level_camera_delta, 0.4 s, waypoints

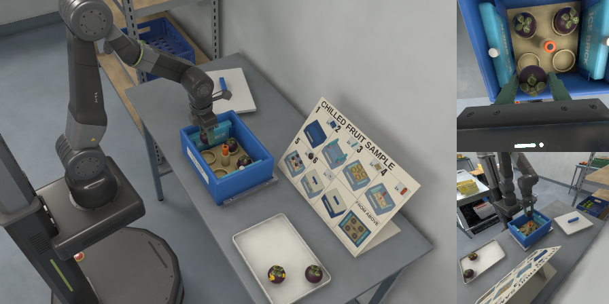R -70 976 957, 8 100 4, 49 -1 -87, 52. Base. Camera 1130, 0 74 67, 100 0 0

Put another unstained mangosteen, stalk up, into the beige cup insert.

R494566510500498501496 B500500500
